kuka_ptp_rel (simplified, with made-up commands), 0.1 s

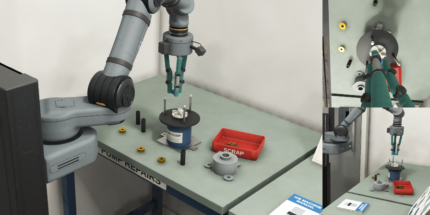R joints 32 -48 30 86 -21 77 -151, 573 26 201, -2 1 -100, 58 81 0, 23. Torso joints 819. Base. Camera -686 -1116 912, 66 63 -42, 70 -72 2

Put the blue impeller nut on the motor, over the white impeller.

PTP_REL {A1 0.43, A2 0.06, A3 1.46, A4 0.26, A5 0.58, A6 -2.10, A7 -0.71}
GRIP(13.6)
